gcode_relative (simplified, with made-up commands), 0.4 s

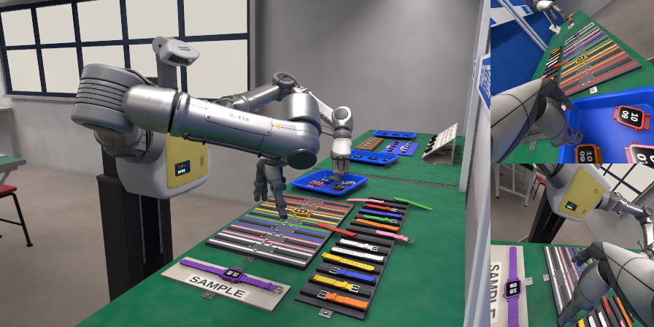R 509 -219 146, 0 0 -100, -71 70 0, 104, tips 9 -10 133, 26 112 135, 6 113 135, -11 43 72. L 498 376 47, 1 0 -100, -29 96 0, 28, tips 14 -20 134, 16 -81 136, 7 -47 80, -11 -43 71. Base. Camera 851 -956 444, -47 85 -24, 88 48 -1

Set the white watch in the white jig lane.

T1 G91 G1 X0.1 Y0.3 Z0.0
T2 G91 G1 X10.8 Y92.5 Z-3.2 A-0.3 B0.2 C6.1 S27.7
